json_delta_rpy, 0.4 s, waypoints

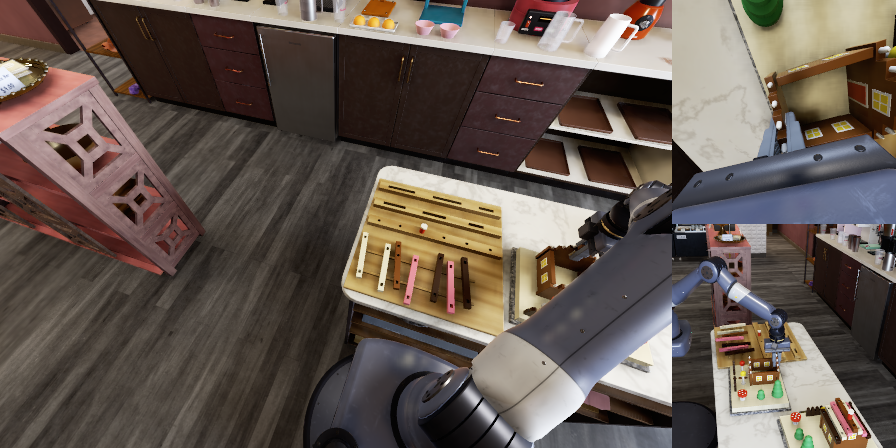R 576 -304 101, 0 -1 -100, -100 1 0, 10. Base. Camera 9 179 752, 53 21 -82, 37 -93 0

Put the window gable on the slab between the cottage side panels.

{"arm": {"position": {"x": -0.2, "y": -0.7, "z": -2.1}, "rotation": {"roll": 0.1, "pitch": 0.0, "yaw": 0.0}, "grip": 0.20}, "base": {"forward": -0.1, "left": -0.1, "turn_left": 0.0}}
